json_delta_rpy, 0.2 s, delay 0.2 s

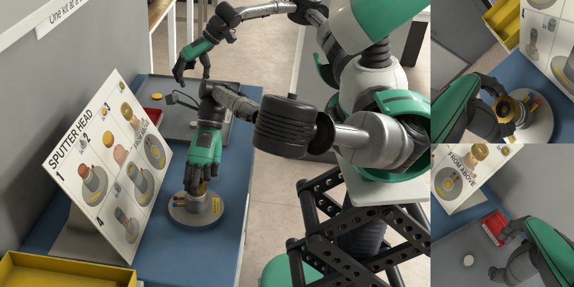R 495 -250 1012, 0 0 -100, 96 26 0, 50, tips 15 14 124, 23 79 125, 6 79 125, -10 40 66, -22 39 60. L 460 142 945, 0 0 -100, -20 -98 0, 44, tips 15 -17 124, 25 -76 125, 6 -76 125, -10 -43 56, -22 -42 51. Base. Camera 417 956 1643, 0 -81 -58, -100 -3 3

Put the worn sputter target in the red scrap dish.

{"left": {"rotation": {"roll": 0.1, "pitch": 0.0, "yaw": 0.5}, "grip": 0.30}}
